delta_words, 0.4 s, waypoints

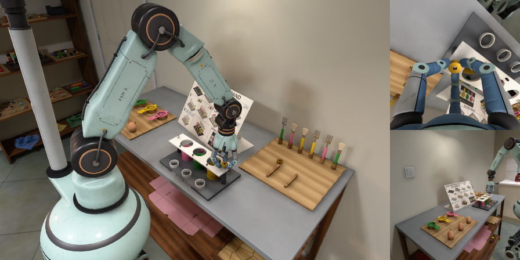R 99 656 744, 0 100 0, -74 0 68, 22, tips 0 -19 147, 16 9 146, -17 10 146. Base. Camera 1596, -1 55 83, 100 2 0

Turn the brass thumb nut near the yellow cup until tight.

R up 1 near 1 tipnear 1 cw 52 close 15t500511495i487493494m512492494 B500500500
